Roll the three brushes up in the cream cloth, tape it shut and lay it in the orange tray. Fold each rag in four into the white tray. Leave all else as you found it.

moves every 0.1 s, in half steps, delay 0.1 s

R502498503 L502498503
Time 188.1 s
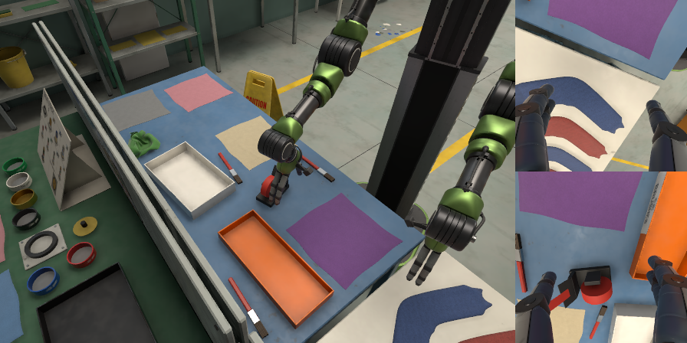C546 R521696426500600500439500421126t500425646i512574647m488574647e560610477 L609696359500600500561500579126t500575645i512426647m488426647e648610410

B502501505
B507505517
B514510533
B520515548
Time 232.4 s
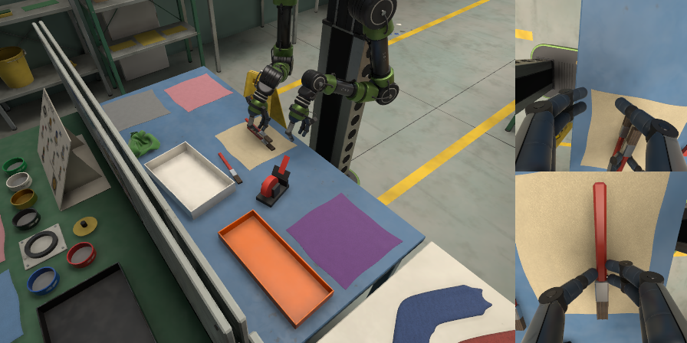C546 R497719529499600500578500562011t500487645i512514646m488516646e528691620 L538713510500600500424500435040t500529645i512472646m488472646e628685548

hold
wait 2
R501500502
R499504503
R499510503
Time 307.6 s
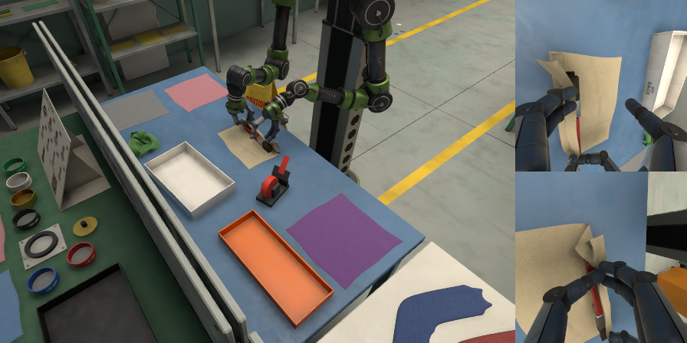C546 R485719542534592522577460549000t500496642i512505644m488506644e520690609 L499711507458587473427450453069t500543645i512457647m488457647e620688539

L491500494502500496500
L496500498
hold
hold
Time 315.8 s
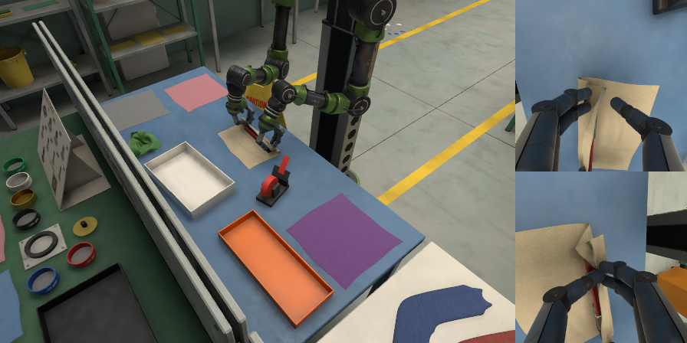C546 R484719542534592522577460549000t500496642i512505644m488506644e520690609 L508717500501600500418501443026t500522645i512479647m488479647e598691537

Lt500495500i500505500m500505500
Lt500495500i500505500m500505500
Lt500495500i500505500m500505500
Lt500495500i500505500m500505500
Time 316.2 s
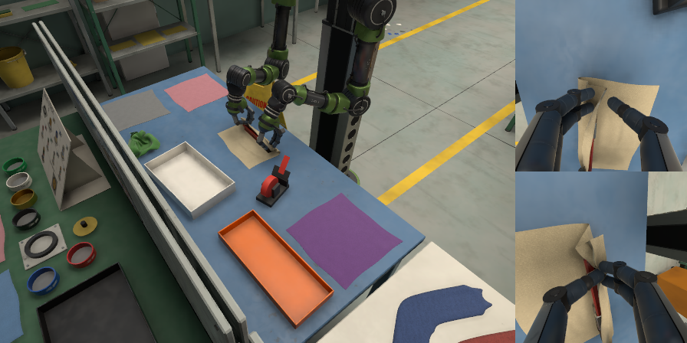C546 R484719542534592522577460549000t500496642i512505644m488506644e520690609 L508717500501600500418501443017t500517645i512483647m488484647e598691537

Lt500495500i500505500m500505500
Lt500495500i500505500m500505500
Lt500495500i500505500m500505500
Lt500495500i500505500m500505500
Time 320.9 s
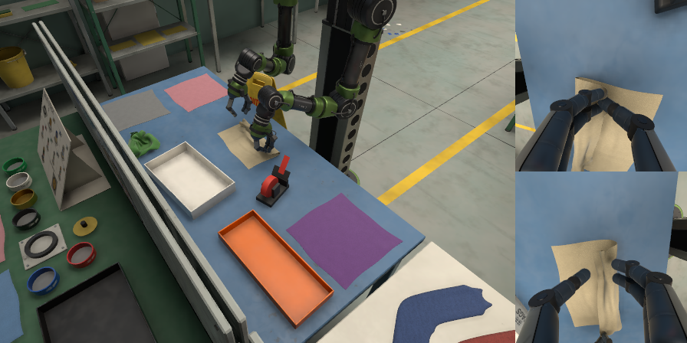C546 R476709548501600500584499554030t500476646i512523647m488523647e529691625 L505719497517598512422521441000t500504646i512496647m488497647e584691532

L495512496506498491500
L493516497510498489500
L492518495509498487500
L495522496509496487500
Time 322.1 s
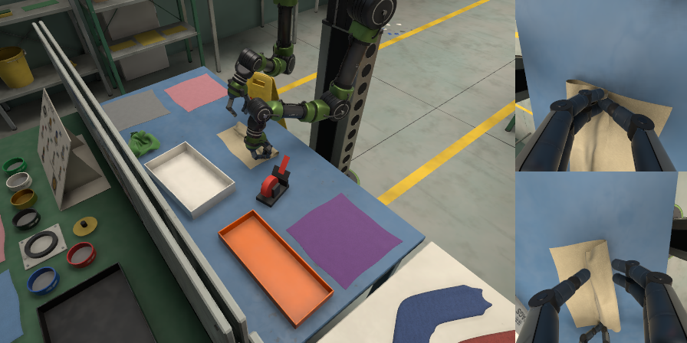C546 R476709548501600500584499554030t500476646i512523647m488523647e529691625 L503727496529593523428538442000t500504646i512496647m488497647e576689528

hold
R502500499t500499500i500501500
R505500497498500501500t500497500i500503500m500503500
R507502493498498504500
R510504489496498505500t500497500i500503500m500504500
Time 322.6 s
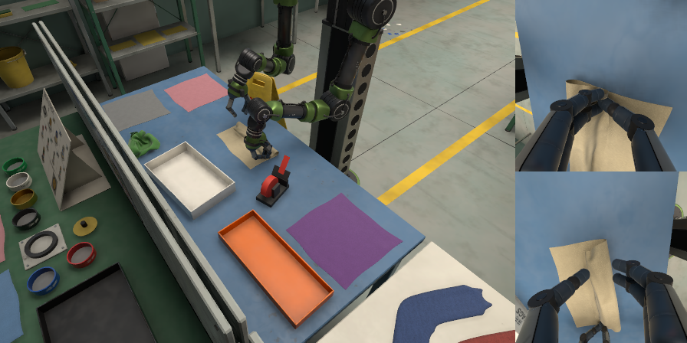C546 R477709547501600500584500554033t500474646i512524647m488524647e529691624 L503727496530593523428538442000t500504646i512496647m488497647e576689528

R510506486497496507500t500497500i500503500m500503500
R513508483495496508500t500496500i500504500m500503500
R512508481495496508500t500495500i500505500m500504500
R513508480494496506500t500497500
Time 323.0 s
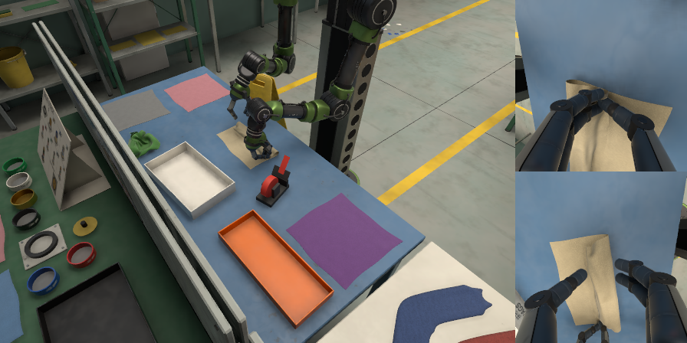C546 R478710545497600498583504556040t500471646i512528647m488528647e529691626 L503727496529593523428538442000t500504646i512496647m488497647e576689528

R513508480494496506500t500495500i500505500m500505500
R514510481494496506500t500497500
R514510481495496508500t500495500i500505500m500506500
R514510481495496508500i500503500m500504500
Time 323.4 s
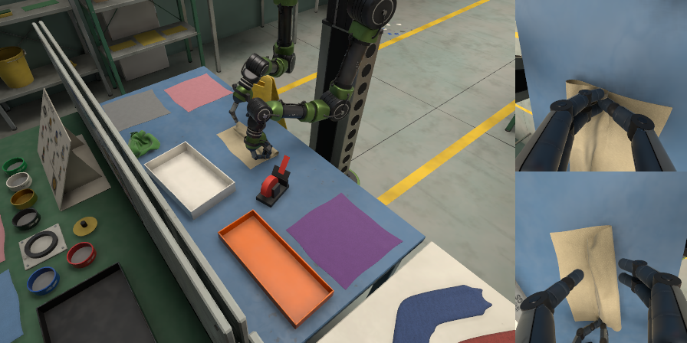C546 R480712541493600495581509557050t500466646i512533647m488533647e530691627 L503727496530593523428538442000t500504646i512496647m488497647e576689528

R513508483495496508500t500495500i500505500m500505500
R511506484496496505500
R507504489t500497500m500503500
R505502492497498502500i500502500
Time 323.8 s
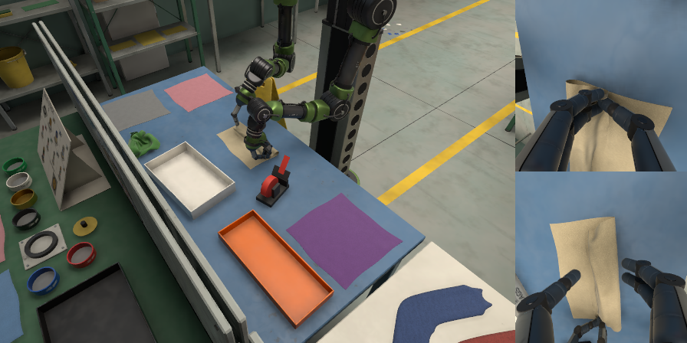C546 R482713538489599493580513559059t500461646i512537647m488537647e530691628 L503727496529593523428538442000t500504646i512496647m488497647e576689528

hold
R503500501498500501500
R503500501
hold
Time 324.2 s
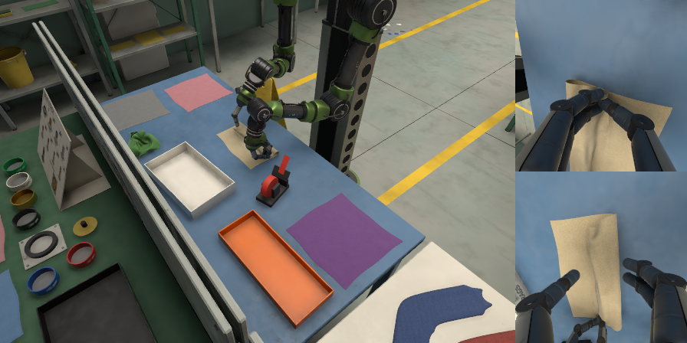C546 R482714537489599491579514559061t500460646i512539647m488538647e530691629 L503727496529593523428538442000t500504646i512496647m488497647e576689528

hold
R501502502
R501506502502500499500
R501514502504500495500
R499522503506500494500
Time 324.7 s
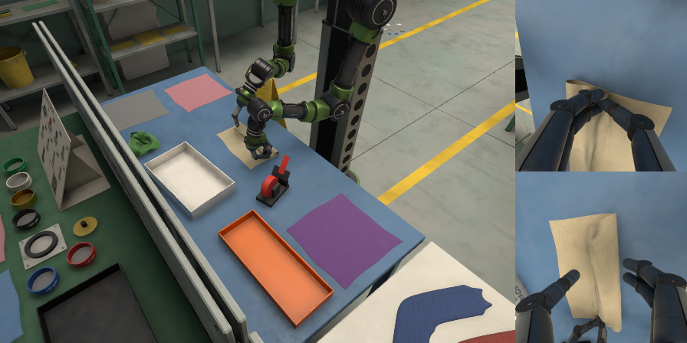C546 R482714537489599492579514559061t500460646i512539647m488538647e530691629 L503727496529593523428538442000t500504646i512496647m488497647e576689528

R498528501505500492500
R498532501506500491500
R500534500506500491500
R501532502507500493500
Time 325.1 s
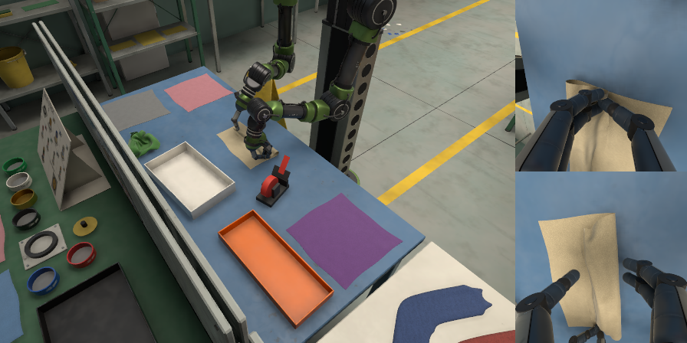C546 R482719537493600495580509560061t500460646i512539647m488538647e530691627 L503727496529593523428538442000t500504646i512496647m488497647e576689528

R501530502506500494500
R501528502504500495500
R501524502503500493500
R501522502i500499500m500499500
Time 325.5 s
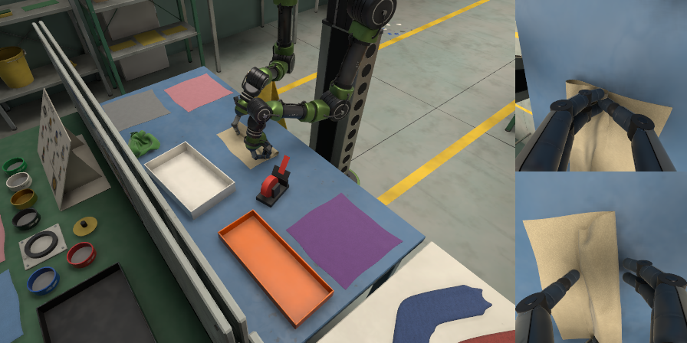C546 R482725538498600499580503560061t500460646i512539647m488538647e529691626 L503727496529593523428538442000t500504646i512496647m488497647e576689528

R501516502502500496500
R500510500
hold
hold
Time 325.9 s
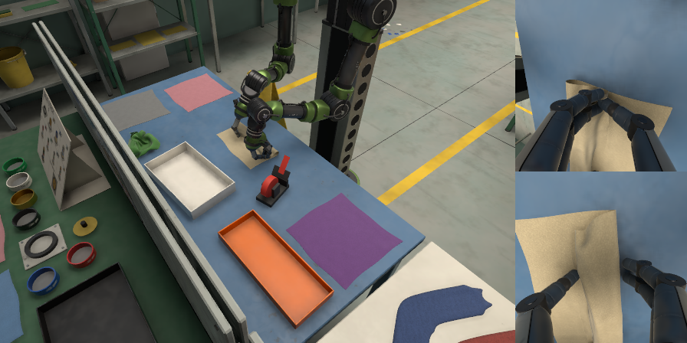C546 R482728538500600500580500560060t500460646i512538647m488538647e529691626 L503727496529593523428538442000t500504646i512496647m488497647e576689528

hold
Rt500503500i500497500m500497500
Ri500498500
Rt500502500m500498500
Rt500503500i500498500m500498500
Rt500502500m500498500
hold
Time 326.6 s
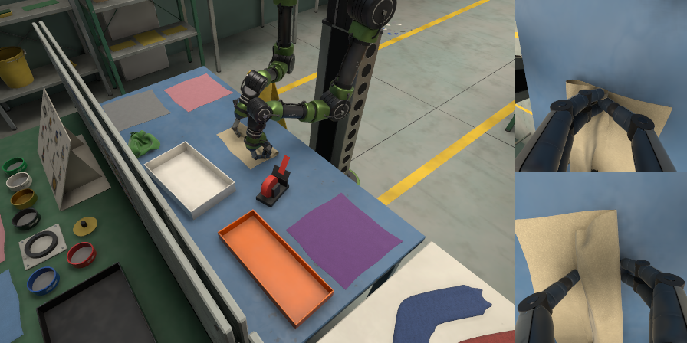C546 R482728538500600500580500560056t500463646i512536647m488536647e529691625 L503727496529593523428538442000t500504646i512496647m488497647e576689528

Rt500506499i500495499m500495499
Rt500510498i500492499m500492498
Rt500511498i500491499m500491498
Rt500509498i500492499m500492499
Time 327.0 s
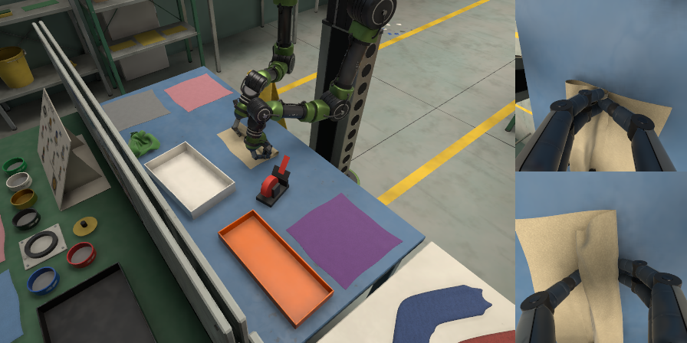C546 R482728538500600500580500560044t500470645i512531646m488531646e529691625 L503727496529593523428538442000t500504646i512496647m488497647e576689528

Rt500508499i500493499m500492499
Rt500507499i500494499m500492499
Rt500507499i500494499m500492499
Rt500508499i500494499
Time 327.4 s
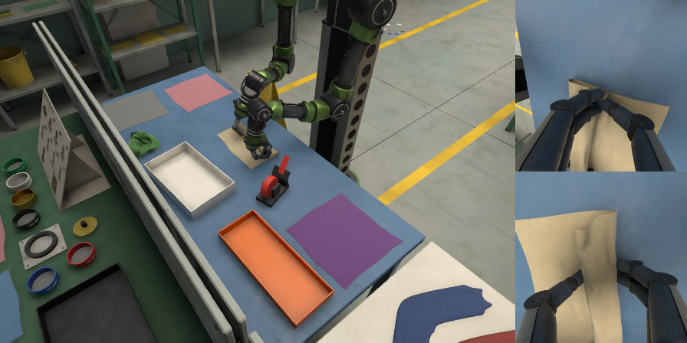C546 R482728538500600500580500560037t500473644i512527646m488528646e529691626 L503727496529593523428538442000t500504646i512496647m488497647e576689528

Ri500494499m500492499
Rt500506499i500495499m500493499
hold
Rt500505499i500495500m500493499
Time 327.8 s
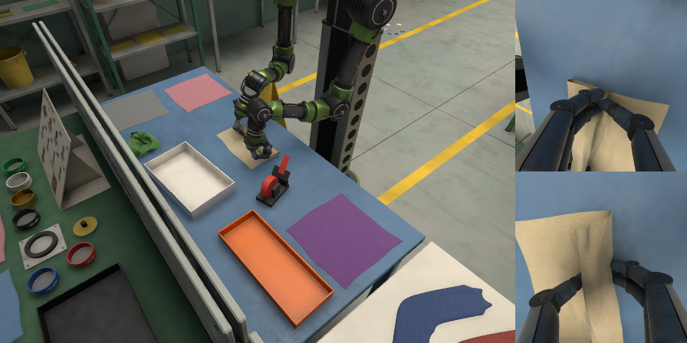C546 R482728538500600500580500560022t500481643i512520645m488521645e529691625 L503727496529593523428538442000t500504646i512496647m488497647e576689528

Rt500504499i500496500m500494499
Rt500504499i500496500
Ri500496500m500495500
Rt500504500
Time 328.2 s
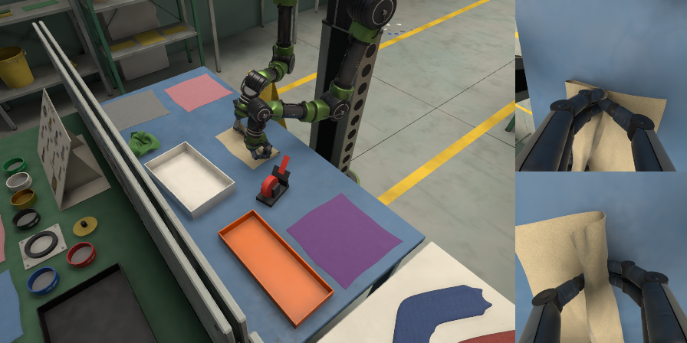C546 R482728538500600500580500560015t500484643i512516645m488517645e529691625 L503727496529593523428538442000t500504646i512496647m488497647e576689528

Rm500494499
Rt500505499i500497499m500494498
Rm500493498
Rt500506498i500496499
